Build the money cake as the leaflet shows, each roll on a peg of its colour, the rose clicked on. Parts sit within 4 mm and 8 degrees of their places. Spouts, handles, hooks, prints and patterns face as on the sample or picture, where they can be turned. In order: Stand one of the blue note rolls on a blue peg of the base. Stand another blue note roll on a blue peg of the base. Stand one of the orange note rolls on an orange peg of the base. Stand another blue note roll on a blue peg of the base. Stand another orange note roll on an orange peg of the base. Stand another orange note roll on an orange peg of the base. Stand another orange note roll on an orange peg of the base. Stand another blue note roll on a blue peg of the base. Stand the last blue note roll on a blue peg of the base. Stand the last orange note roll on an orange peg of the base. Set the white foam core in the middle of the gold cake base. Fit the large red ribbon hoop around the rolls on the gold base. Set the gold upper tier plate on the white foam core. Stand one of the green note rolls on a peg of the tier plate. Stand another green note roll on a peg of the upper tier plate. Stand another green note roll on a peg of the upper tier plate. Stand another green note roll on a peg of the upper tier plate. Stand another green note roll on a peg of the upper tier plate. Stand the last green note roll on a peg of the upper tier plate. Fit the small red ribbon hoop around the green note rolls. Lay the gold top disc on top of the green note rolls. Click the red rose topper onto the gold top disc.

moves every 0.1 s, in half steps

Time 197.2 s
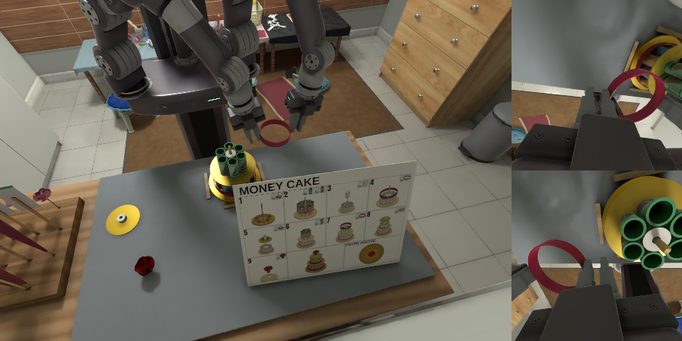C554 R492644379519598504406519473014e433545404 L524643390484599495405484473012e503533426

R401414451 L401414451
R401440451 L401440451
R403474452 L403474452
R406504454 L407504452
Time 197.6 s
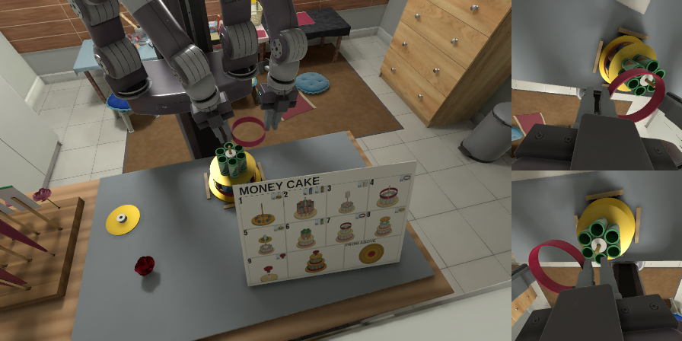C554 R469631368519598504406519473014e418536404 L502630378484599496405483473013e491528429

R419534460 L419532460
R436552470 L439550469
R459546482 L462544481
R479530492 L481530493
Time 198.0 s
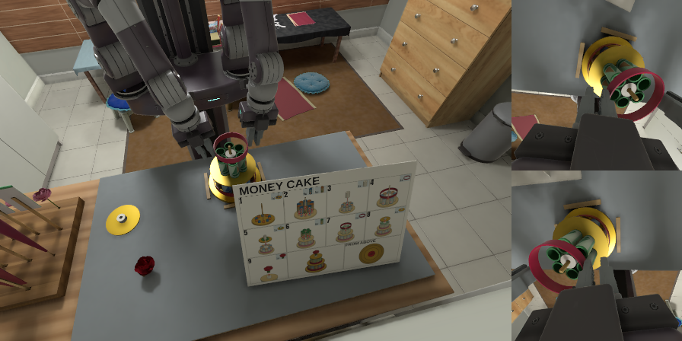C554 R458640362518598505406519473014e414537399 L491639372483599496405483473013e489532421

R491512499 L492512498
hold
hold
hold
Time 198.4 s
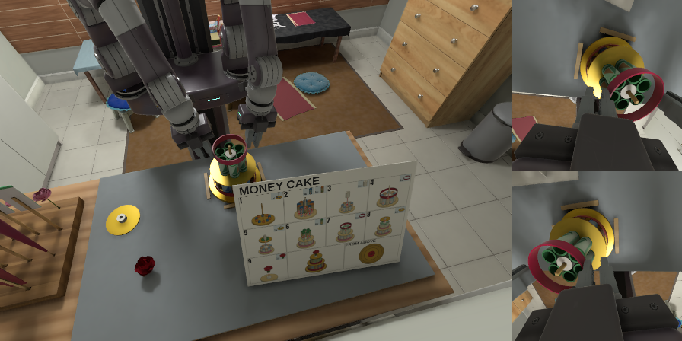C554 R457641362518598504405518473014e414538398 L490640372483598495405482474013e489532419

R497502501 L497502501
R496506502 L499506502
R496510502 L499508502
R499512502 L499510502
